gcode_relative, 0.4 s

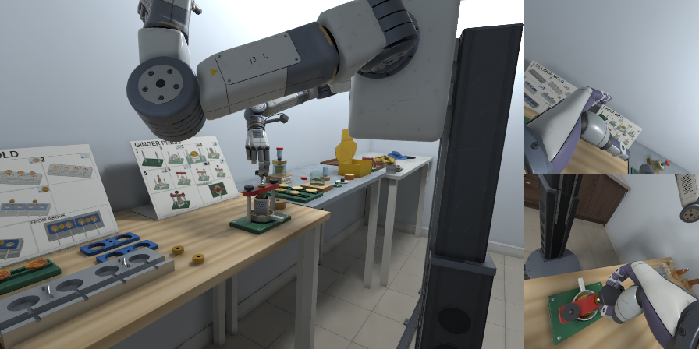R 436 -134 183, -1 -1 -100, -53 85 -1, 37, tips 16 20 124, 24 71 126, 6 73 125, -10 43 56, -22 42 51. L 552 136 606, 24 -91 -34, -95 -29 9, 96, tips 15 12 123, 21 -106 124, 4 -106 125, -13 -107 122, -28 -104 102. Base. Camera 2 779 368, 42 -89 -19, -90 -43 1

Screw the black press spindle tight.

T1 G91 G1 X-0.2 Y-0.2 Z0.0 A0.2 B0.2 C-21.8 S48.1
T1 M100 (thumb) 1.1 -24.9 4.7
T1 M100 (index) 1.5 16.2 1.9
T1 M100 (middle) 0.2 16.2 2.6
T1 M100 (ring) 0.2 -1.4 1.3
T1 M100 (little) -0.3 -0.1 1.1
